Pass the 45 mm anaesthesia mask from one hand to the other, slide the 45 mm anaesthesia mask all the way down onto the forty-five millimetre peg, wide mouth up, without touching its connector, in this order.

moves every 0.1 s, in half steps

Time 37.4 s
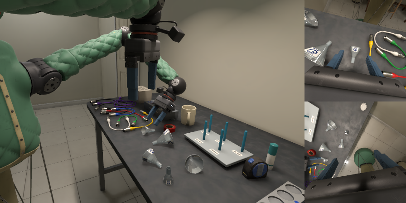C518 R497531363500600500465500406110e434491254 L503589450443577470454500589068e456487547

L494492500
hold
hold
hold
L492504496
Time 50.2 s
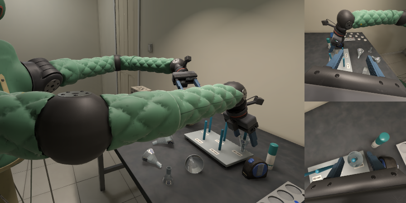C518 R595586404546587516535499406070e469531316 L546547440516537408401508486070e438529569

R496486500
R498472500
R498446498
R496418498
R496406498
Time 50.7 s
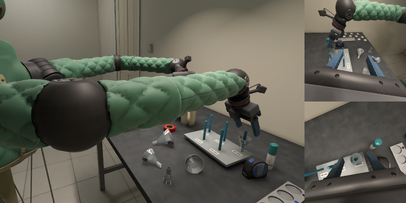C518 R595573404546587516535499406070e469526317 L546546440516536408401508486070e438529569

R496416500
R496436500
R498458498
R498476498
hold
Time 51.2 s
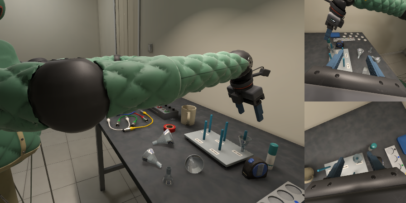C518 R595561404546587516535499406070e468518318 L546546440516536408401508486070e438529569

hold
hold
hold
hold
hold
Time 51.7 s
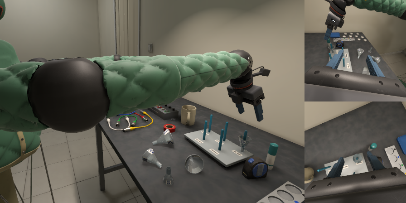C518 R595561404546587516535499406070e468518318 L546546440516536408401508486070e438529569

hold
hold
hold
hold
hold
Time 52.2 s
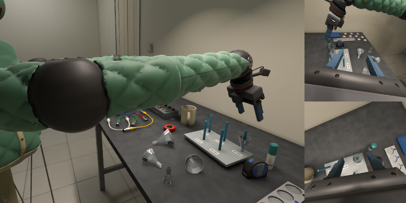C518 R595561404546587516535499406070e468518318 L546546440516536408401508486070e438529569

done
